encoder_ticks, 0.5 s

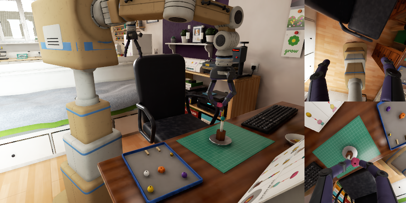R joints 101 93 -111 77 -80 2 -54, 217 -658 203, 0 0 -100, -62 79 0, 18, tips 0 -19 146, 0 16 146. L joints 114 -14 -98 75 -83 25 -90, 347 -18 349, 0 0 -100, 0 -100 0, 126, tips 0 75 146, 0 -74 147. Torso joints 601. Base. Camera -470 -917 451, 70 63 -33, 67 -75 -2
3199,3107,784,2929,1143,2067,1439,18,0,-19,146,0,16,146,3340,1888,938,2905,1106,2333,1019,126,0,75,146,0,-74,147,601,0,0,2048

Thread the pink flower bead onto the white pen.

3170,2984,791,2802,1147,2113,1482,4,0,-10,143,0,4,141,3341,1888,940,2908,1106,2333,1022,126,0,75,146,0,-74,147,601,0,0,2048
